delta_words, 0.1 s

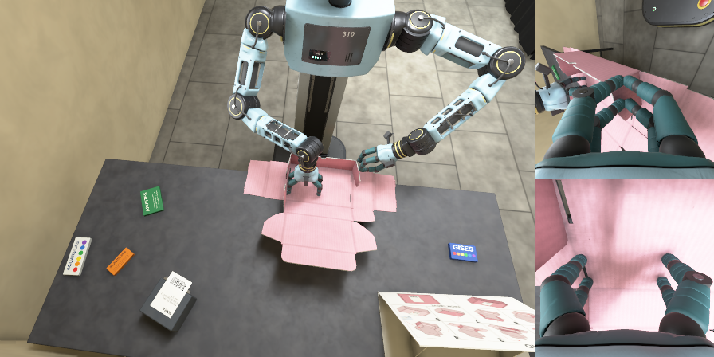R 110 1039 513, -1 99 -13, 100 0 -9, 97, tips 18 -57 131, 19 56 131, -19 56 132, -19 -56 131. L 327 988 583, -67 74 6, 74 67 -7, 0, tips 18 5 131, 19 -8 132, -19 -6 130, -19 6 131. Base. Camera 1807, -2 88 47, 100 3 0

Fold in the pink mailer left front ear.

R left 1 down 9 tipleft 1 close 1t500501500i500500501m500501500r500500500 L left 29 down 8 near 14 tipaway 0 open 1t500497498i500505497m500503499r500494497 B500500500
